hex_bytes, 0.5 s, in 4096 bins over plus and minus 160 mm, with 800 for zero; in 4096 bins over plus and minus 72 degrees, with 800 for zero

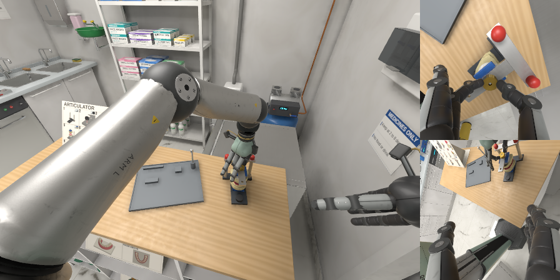R 260 331 197, -57 74 35, 82 52 23, 126, tips 0 -75 145, 23 74 147, 0 74 147, -23 74 147. L 126 541 511, -1 100 2, 74 -1 67, 21, tips 0 20 144, 23 -84 143, 0 -18 146, -23 -77 145. Base. Camera 695, 0 62 78, 100 0 0

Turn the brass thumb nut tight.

8008008008008008000008008008008008008008008008008008008007F97FB8027F081CCC2F2A800800800800800800800800800800800800800800800
